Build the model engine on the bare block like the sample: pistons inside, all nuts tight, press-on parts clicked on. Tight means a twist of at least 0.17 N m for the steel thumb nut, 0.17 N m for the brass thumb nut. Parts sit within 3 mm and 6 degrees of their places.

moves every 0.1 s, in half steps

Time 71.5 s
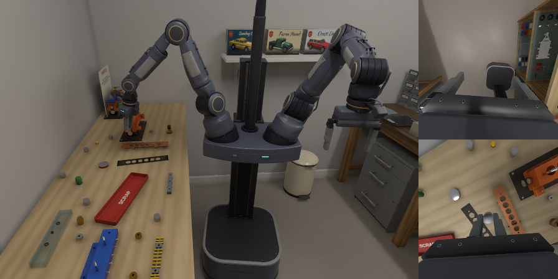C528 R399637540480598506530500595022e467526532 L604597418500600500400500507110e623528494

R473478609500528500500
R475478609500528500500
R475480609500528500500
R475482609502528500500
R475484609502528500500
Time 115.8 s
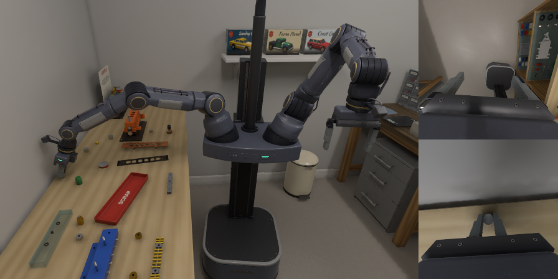C528 R335671485463593496490500600022e427583500 L603597418500600500400500507110e623528494

R518464537500508500500
R529460565498516501500e519438507
R539466590500522500500
R545470602500526500500
R544468604500526500500
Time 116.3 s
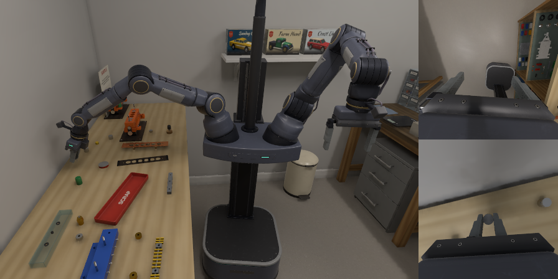C528 R344662505462593502508501600022e432567503 L604597418500600500400500507110e623529494

R546470604500526500500
R547470602500526498500
R546470604500528498500
R544470604500528500500
R546470604500526500500
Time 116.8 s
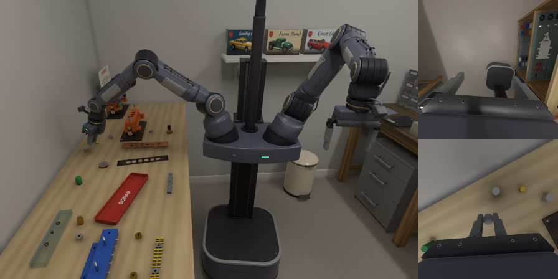C528 R355654532464593511531501595022e437554511 L603597418500600500400500507110e623529494

R545470602500526500500
R545470602500526500500
R547470602500526500500
R547470602500526498500
R546470604502526499500
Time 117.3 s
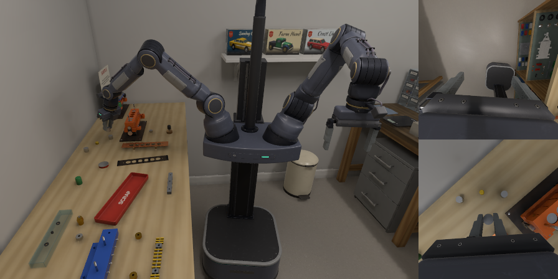C528 R366647559468593519553501585022e441546519 L604597418500600500400500507110e623529494

R545470600500526500500
R547470602500526500500
R547474602500526500500
R548478605500528500500
R547482602500526500500
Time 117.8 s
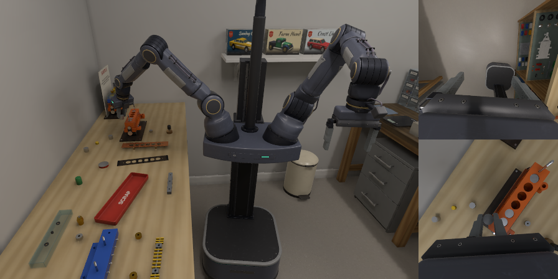C528 R378640586474593526572501570022e443543527 L604597418500600500400500507110e623529494

R547488602500526500500
R537492581502520500500
R527494558502516500500
R515496531
hold
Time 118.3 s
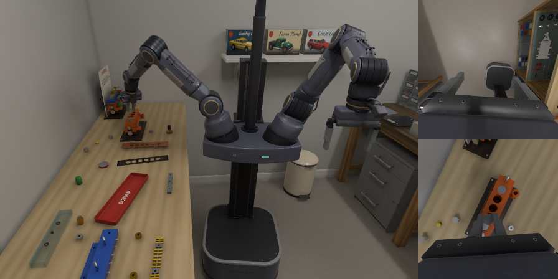C528 R385639601477593530581500559022e442544533 L604597418500600500400500507110e623529494

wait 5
R500500500
hold
hold
hold
R503512503
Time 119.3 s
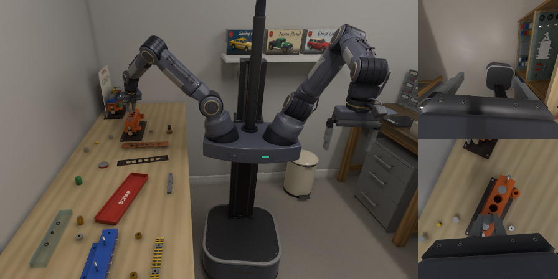C528 R385639601477592531581500559022e441544533 L604597418500600500400500507110e623529494

R503526503
R503528503
R501522502
R502518500
R504516501
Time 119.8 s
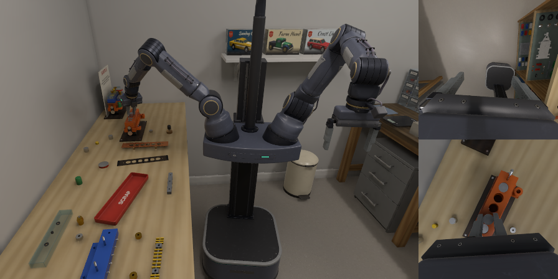C528 R385645601477592531581500559022e439546534 L604597418500600500400500507110e623529494

R501512502
hold
hold
R502506500498500500510
R502506500498500500507
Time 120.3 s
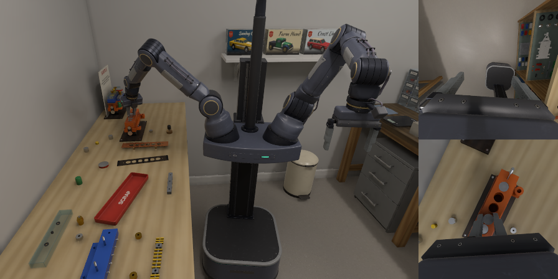C528 R385646601477592530581501559022e439547534 L604597418500600500400500507110e623529494

hold
hold
hold
R501498502
R501490502
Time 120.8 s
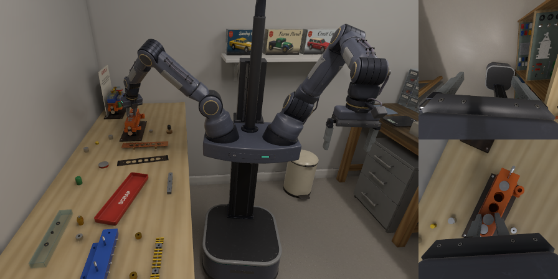C528 R385647601477593530581501559029e438547534 L603597418500600500400500507110e623529494

R501482504
R501476504
R501476502
R501482502
hold
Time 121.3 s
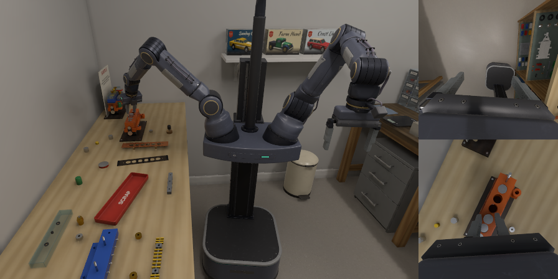C528 R385642602477593530581501559029e440545534 L604597418500600500400500507110e623529494

hold
hold
R502500500500500500492
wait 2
R501498502
hold
R501498502500500500492
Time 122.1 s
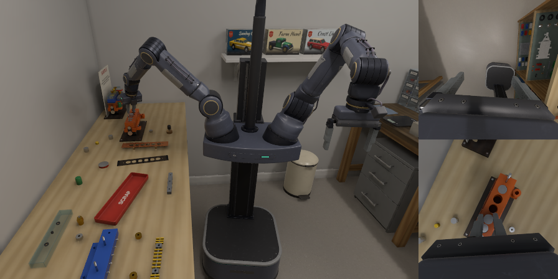C528 R385642602477593530581500559021e440545534 L604597418500600500400500507110e623529494

hold
R502498500500500500495
hold
R502500500500500500497
hold
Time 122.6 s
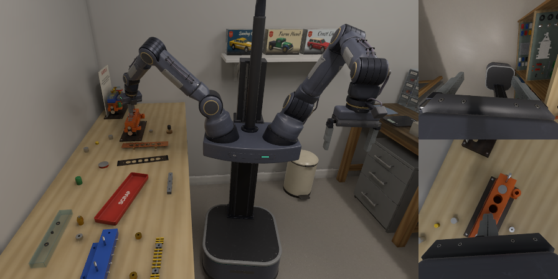C528 R385642602478593530581500559000e440545534 L604597418500600500400500507110e623529494

hold
R501504502
R501514502
R502522500
R502526500
